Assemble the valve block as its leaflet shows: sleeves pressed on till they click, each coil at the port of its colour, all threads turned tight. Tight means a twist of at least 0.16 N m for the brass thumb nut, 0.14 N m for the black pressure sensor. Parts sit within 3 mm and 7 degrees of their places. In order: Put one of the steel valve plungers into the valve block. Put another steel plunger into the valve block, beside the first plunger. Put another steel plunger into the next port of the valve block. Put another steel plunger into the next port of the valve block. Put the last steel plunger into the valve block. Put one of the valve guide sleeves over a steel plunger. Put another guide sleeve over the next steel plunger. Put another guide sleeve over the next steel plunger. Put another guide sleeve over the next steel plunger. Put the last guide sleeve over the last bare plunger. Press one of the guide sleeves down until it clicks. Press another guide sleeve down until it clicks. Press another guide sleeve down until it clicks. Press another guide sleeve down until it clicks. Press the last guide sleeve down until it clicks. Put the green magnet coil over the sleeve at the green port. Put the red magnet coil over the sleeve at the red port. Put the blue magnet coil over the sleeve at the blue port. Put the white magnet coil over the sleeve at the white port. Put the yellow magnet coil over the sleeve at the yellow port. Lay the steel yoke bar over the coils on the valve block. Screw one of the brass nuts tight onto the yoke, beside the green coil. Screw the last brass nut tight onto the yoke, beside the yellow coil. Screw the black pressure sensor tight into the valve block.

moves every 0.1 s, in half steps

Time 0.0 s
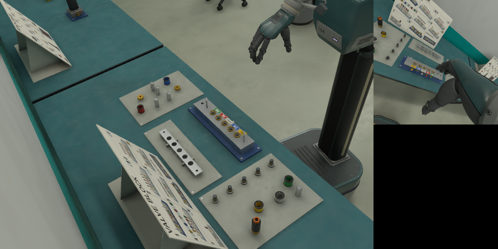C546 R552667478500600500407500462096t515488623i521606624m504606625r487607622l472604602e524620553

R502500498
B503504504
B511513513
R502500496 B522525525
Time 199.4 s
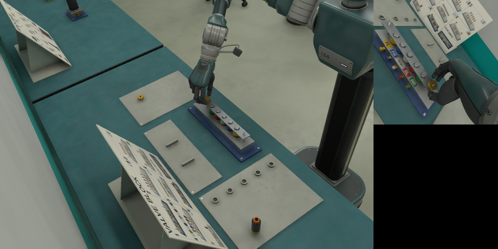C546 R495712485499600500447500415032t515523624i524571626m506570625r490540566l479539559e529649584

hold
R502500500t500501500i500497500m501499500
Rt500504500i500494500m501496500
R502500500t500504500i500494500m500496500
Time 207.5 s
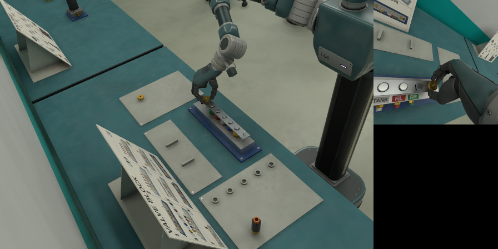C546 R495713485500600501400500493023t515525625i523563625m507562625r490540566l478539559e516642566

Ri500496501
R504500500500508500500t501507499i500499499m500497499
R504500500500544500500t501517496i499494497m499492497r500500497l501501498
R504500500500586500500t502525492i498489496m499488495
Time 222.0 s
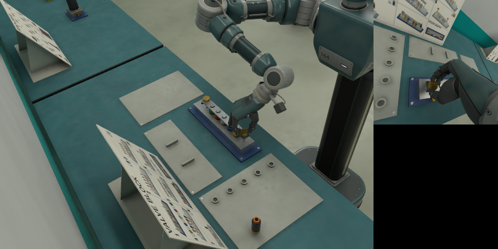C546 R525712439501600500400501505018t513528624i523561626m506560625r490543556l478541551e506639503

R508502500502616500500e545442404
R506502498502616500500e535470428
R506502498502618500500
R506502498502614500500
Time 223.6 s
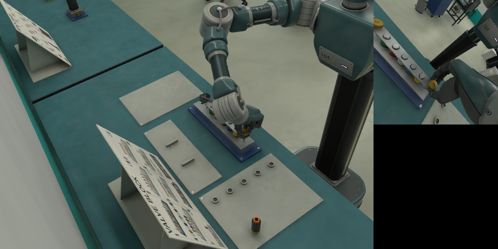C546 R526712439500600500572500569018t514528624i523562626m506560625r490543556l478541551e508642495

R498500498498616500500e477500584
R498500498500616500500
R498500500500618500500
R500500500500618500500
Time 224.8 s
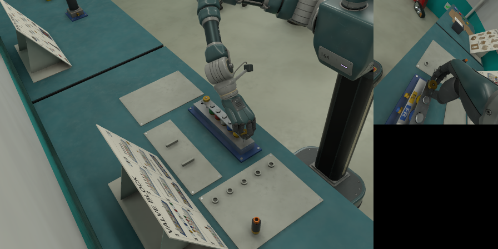C546 R525712438500600499554499416018t515528624i523562626m506560625r490543556l478541551e507630531

R502498500t501504499i500497499m500498499
R502496500t499500500i500501500m500501500
Rt500499500i499501500m500501500
R502496500500494500500t500498500i499501500m500502500
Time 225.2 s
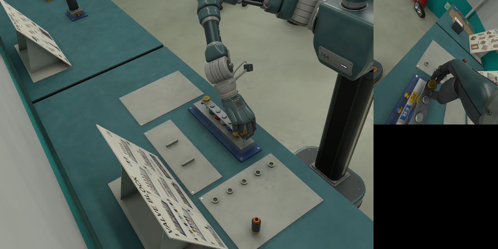C546 R525712438500600499554500416022t515527624i524565626m506562626r490543556l478541551e507630531

R502496500502456500500t500498500i499502500m500502500
R502498500502416500500t500495500i500506500m500507500r500499501l500499501
R504500498500392500500t500496500i500507499m500509500r500500503l501498503
R504500498498386500500t500499500i500505499m500507499r500499504l501498505
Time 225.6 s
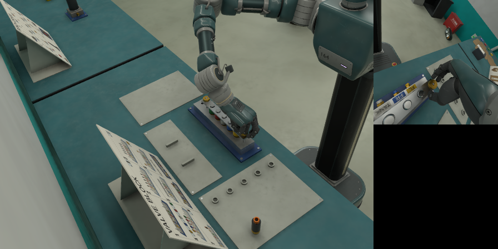C546 R525712438500600500592500461033t514522624i523571626m506570626r490542558l479540553e504639524

R506498498498384500500i500501499m500502500r500497504
R506498500500384500500r500498504e509514398
R504500500502384502500i501498500r500498504l500500502
R504500500502384502500r500500502
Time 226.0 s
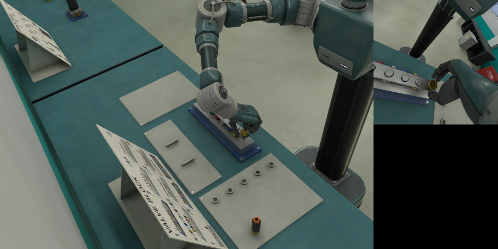C546 R525712439501600499591500542032t515523624i524571625m506571626r490540563l479539557e505642504

R504500500500384502500i500499500r500500502l500500502
R504500500500386502500r500500502e527486428
R502500500500386502500r500500502l500500502
R502500500500384504500
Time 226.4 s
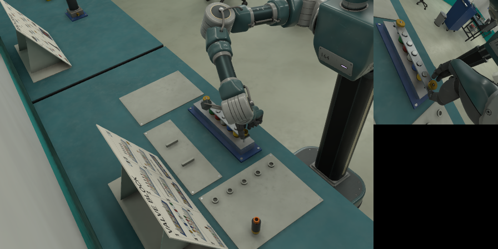C546 R525712439502600499531500595032t515523624i524570625m506571626r490540566l478539559e510641490

R502500500500384504500
R502500500500384504500e520454478
R502500500500384502500e518442490
R502498500500384502500
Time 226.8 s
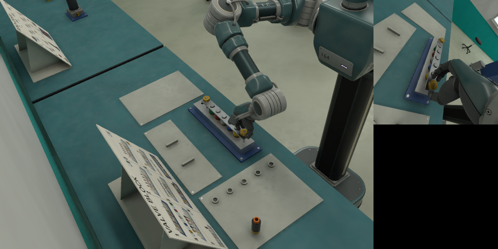C546 R525712439501600500450500586032t515523624i523570625m506571626r490540566l478539559e514633486

R502500500500386502500
R502500500500386502500
R502498500500386500500
R502498500500386500500
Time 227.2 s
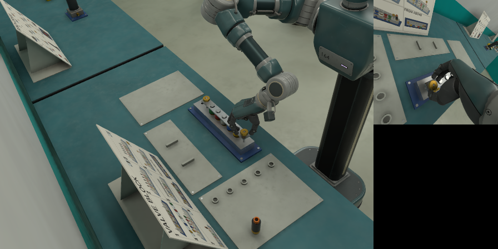C546 R525712439500600501402500521032t515523624i523570625m506571626r490540566l478539559e512627494

R502498500498386500500
R502500500498384500500
R502500500498384500500
R502498498498386500500
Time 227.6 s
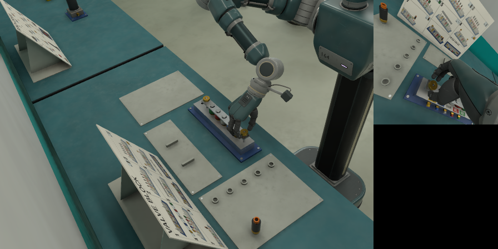C546 R525712439500600501419501441032t515523624i523570625m506571626r490540566l478539559e508625514

R502498498498390500500e497498606
R502500500498394500500
R500498498498426500500
R498498498498468500500
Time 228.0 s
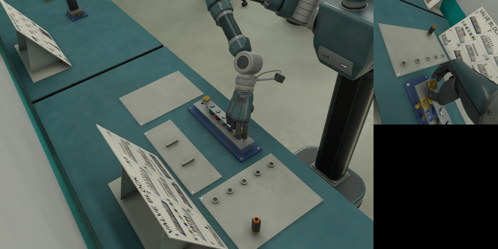C546 R525712439499600500469500405032t515523624i523570625m506571626r490540566l478539559e509623530

hold
R502500498500500498500
hold
hold
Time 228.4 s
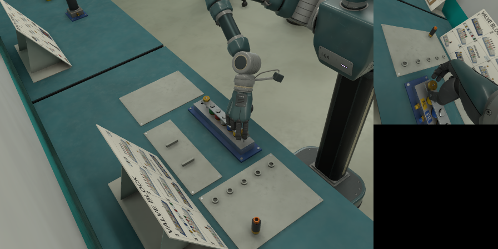C546 R525712439500600500470500405032t515523624i523570625m506571626r490540566l478539559e509623530

R502500500t500501500i500499500m501498500
Rt500505500i500495500m501494500
R502502500e496512506
Rt500505500i500495500m500494500
Rt500499500i500495500m500494500
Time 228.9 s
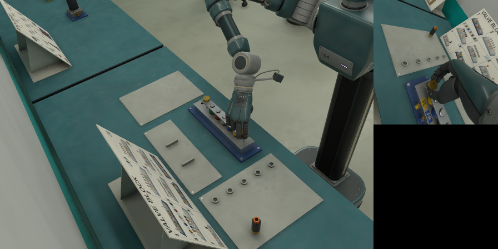C546 R525712439500600500470500405023t515527625i524565625m507565626r490540566l478539559e508624531

Ri500495500m500494500
Rt500502499i500499499m500499499
Rt501510498i500498499m499497498r500501499l501500499
Rt502517496i499495498m499495497r500500497l501500497
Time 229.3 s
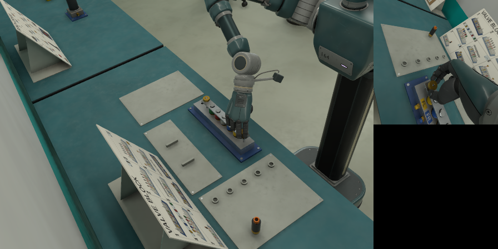C546 R525712439500600500470500405021t515527624i524563625m507562625r490540566l478539559e508624531

R502498500500506500500t502519495i499492498m499492497
R502500498500540500500r500500497l501500497e490526488
R502500498500578500500t501517495i498491497r500500497
R504500498500602502500r500500497l501501498
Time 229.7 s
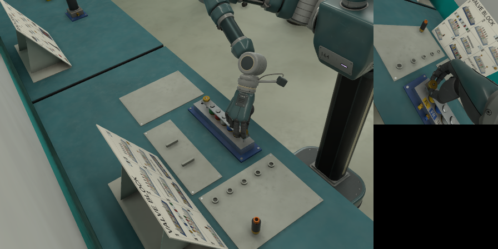C546 R525712439501600500445501417018t514529624i524563625m506561625r490540562l479539556e507628528

R504500498502610502500r500500497l500500498e499508398
R504500498502614500500r500500497l500500498
R502500500500616500500e517506388
R504500500502616502500t504517495r500501498l500501498e523500394
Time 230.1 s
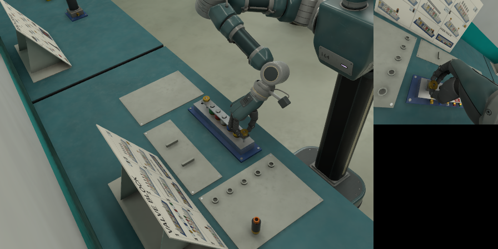C546 R525712439501600500402501482018t513529624i523562625m506561625r491540558l479539553e508630506

R504500500502616502500
R504500500502616500500e523510424
R502500500502616500500r499501499l500501499
R502500498502616500500e512524454
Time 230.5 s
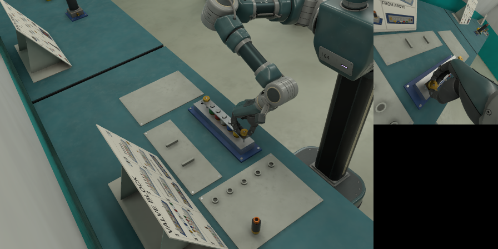C546 R525712439500600500420500560018t513529624i523562625m506561625r490541557l479541551e512632490

R502500498502616498500
R502498498500616498500t505517495i499492498r500502499l500501500
R502500498500616500500
R502500498502618500500e492522510
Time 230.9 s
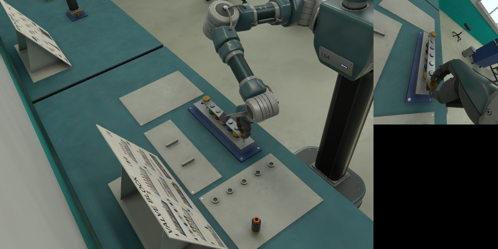C546 R525712439500600500491500600018t514529624i524563625m506561625r490543556l478542551e512638487

R500498498500618498500
R500498500500616498500
R500498500500616500500
R500498500500618500500
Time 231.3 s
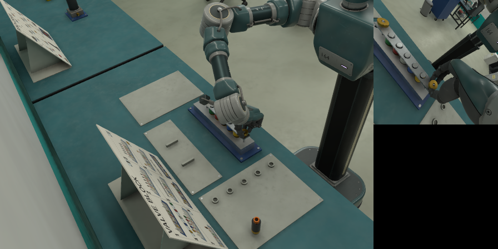C546 R525712439500600500567500574018t514529624i524563625m506561625r490543556l478542551e509642494

R500498500498618500500
R500498500498616500500e479496590
R500498500500616500500
R500498500500618500500
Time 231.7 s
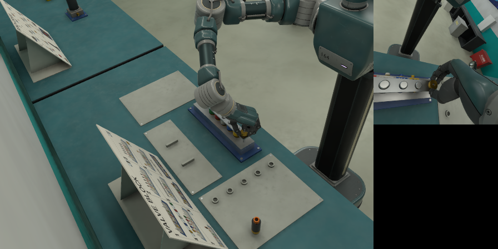C546 R525713438499600500600501500018t514529624i524563625m506561625r490543556l478542551e504641511

R500498500498618500500
R500500500498618500500e507462590
R500500500498616500500
R502498500498584500500
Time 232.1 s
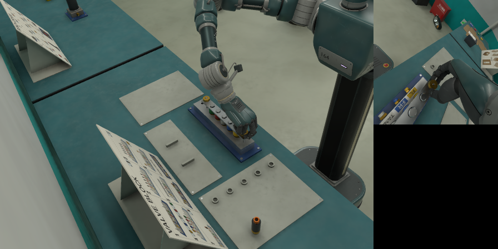C546 R525713439499600501567501426018t515530624i524563626m506561625r490543556l478542551e505633529

R502498500498538500500i498490497
R502498498498510500500
hold
hold
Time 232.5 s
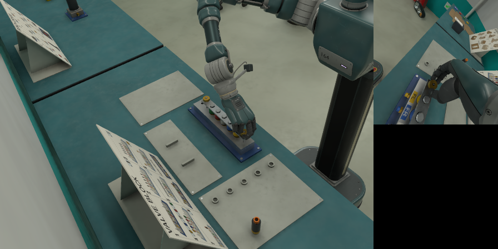C546 R525713439500600500553500415018t515529624i524563626m506561625r490543556l478542551e507630531

Rt502515496i498491497
R502496500t501507499i499496499m500497499
Rt500499500i500501500m500501500
R502496500500492500500m500501500
R502498498500456500500t500499500i500502500m500501500
R502498498500416500500t500498500i500502500m500502500
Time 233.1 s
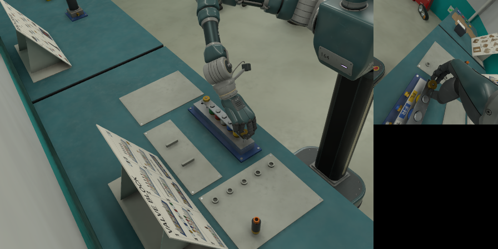C546 R525712439500600499563500423022t515527624i524566626m506563626r490543556l478542551e506633530

R504500500500394500500t500496500i500503500m500504500
R504500500500386500500t500496500i500505500m500508500r500498504l501498502
R504500500500384500500i500503500m500506500r500499504l500499503
R504498498500384500500r500498507l500498505e511508396
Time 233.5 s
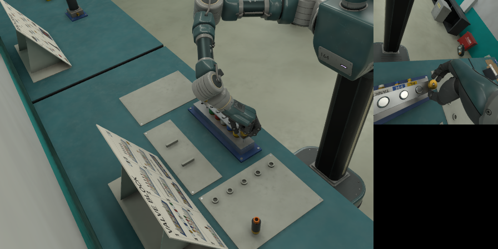C546 R525712439500600499600500491032t515524624i524570626m506570626r490541559l478541553e504642515

R504500500500384502500
R504500500500384502500r500500503
R504500500500384502500r500500502l501500502
R504500500500384504500m501499499r500500502
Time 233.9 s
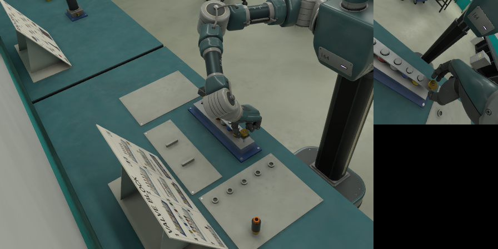C546 R525712439501600499573500568033t515523624i524570626m506571626r490541564l478539557e508642496

R502500500500386504500l500500502
R502500500502386504500r500500501l500500502e522480452
R502500502502384504500r500500501
R502500500500384502500
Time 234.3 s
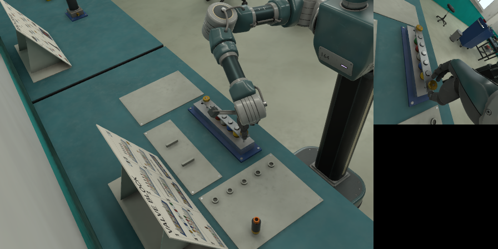C546 R525712439501600500500500600032t515523624i524570626m507570625r490540566l478539559e512639487

R502500500498384502500
R502500500498384502500e504466510
R502500500500384502500
R502500500500386502500
